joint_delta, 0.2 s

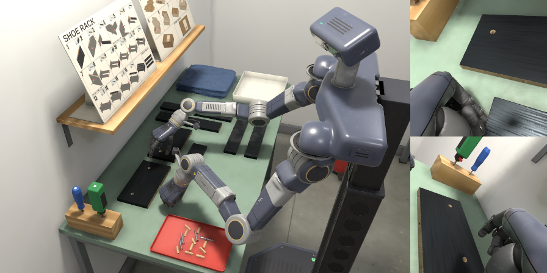R joints 11 52 -33 42 74 -54 -64, 677 -38 87, 18 29 -94, 50 80 34, 47, tips 15 4 124, 15 89 125, 6 44 75, -10 40 66, -21 39 60. L joints 27 37 -65 79 12 -80 87, 556 118 15, 0 -34 -94, -70 -67 24, 0, tips 21 -44 80, 17 -47 124, 6 -44 74, -10 -40 66, -22 -39 60. Torso joints 611. Base. Camera 131 1002 1093, 24 -75 -62, -95 -31 0

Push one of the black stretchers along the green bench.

R500500500500500500499501t500500500i500500500m500500500r500500501l501500500 L447510505484496491540500t500500500i500498501m500500500r500500501l500501500 B500500500
